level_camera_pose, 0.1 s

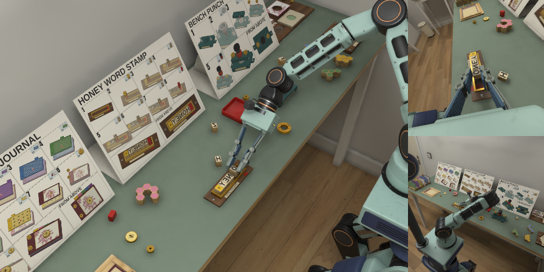R 106 1115 962, -46 62 -63, -81 0 59, 23. Base. Camera 1175, 1 72 69, 100 -1 0
R527779490454562437419500559023 B500500500

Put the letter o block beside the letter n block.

R526780490454562437419500559013
